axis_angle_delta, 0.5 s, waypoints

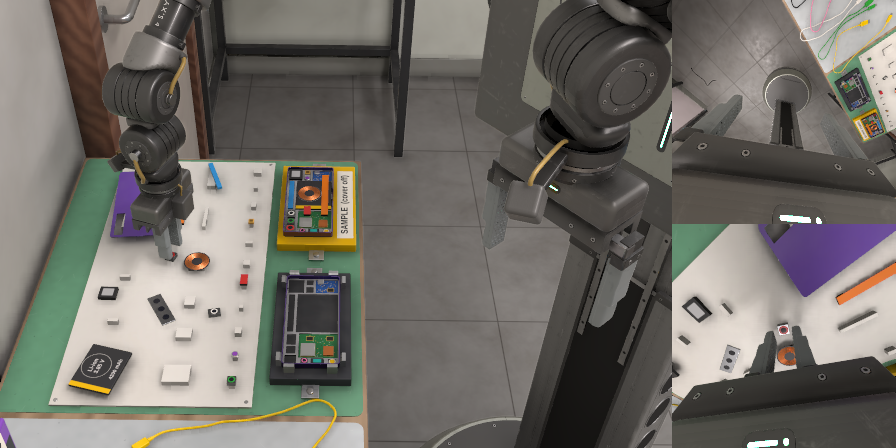R 416 -522 30, 0 0 -100, -85 -52 0, 24. L 368 120 446, 0 0 -100, 0 -100 0, 110. Base. Camera 840 398 957, -48 -57 -67, -77 63 1

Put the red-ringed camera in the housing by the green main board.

right position: 0.1 0.1 -1.5; rotation: 0.01 0.01 -1.00 1.0
left position: 0.0 0.0 0.0
base: 0.0 0.0 0.0
